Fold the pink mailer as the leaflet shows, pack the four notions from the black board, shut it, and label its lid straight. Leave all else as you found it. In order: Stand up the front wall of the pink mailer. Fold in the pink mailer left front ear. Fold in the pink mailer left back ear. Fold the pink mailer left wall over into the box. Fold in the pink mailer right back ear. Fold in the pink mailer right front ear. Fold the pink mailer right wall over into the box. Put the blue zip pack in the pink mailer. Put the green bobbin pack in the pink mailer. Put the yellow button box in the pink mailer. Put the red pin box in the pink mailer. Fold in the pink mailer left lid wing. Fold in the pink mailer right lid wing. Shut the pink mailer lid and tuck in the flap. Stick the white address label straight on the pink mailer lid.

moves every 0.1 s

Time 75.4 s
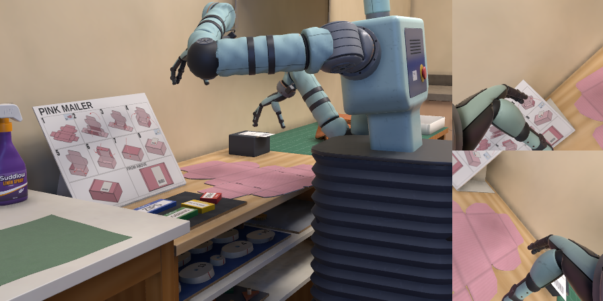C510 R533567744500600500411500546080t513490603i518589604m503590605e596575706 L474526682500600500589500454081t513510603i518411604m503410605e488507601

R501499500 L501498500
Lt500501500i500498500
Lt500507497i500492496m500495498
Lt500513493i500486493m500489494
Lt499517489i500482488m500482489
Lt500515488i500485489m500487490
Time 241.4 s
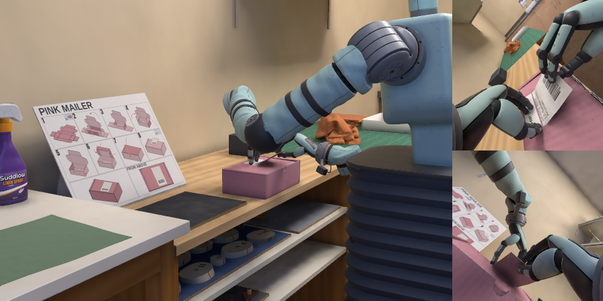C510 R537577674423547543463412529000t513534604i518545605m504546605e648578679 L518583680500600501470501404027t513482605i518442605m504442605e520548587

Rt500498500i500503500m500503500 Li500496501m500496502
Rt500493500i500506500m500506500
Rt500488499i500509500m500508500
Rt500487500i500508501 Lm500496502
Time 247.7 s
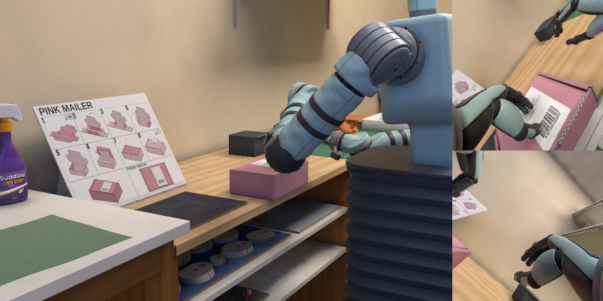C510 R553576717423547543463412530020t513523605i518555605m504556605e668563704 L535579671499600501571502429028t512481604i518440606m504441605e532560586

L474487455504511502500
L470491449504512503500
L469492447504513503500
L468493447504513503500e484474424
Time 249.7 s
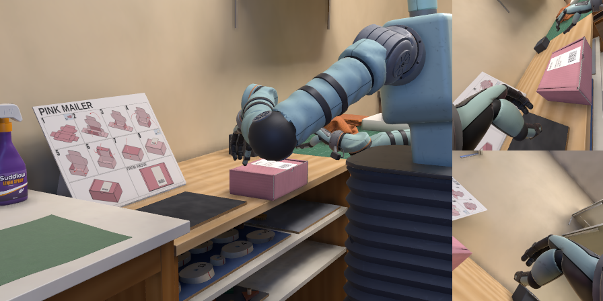C510 R553575716423547543463412529020t513523605i518555605m504556605e668563704 L509571629493599516539517410028t512481604i518440606m504441605e521540527

done
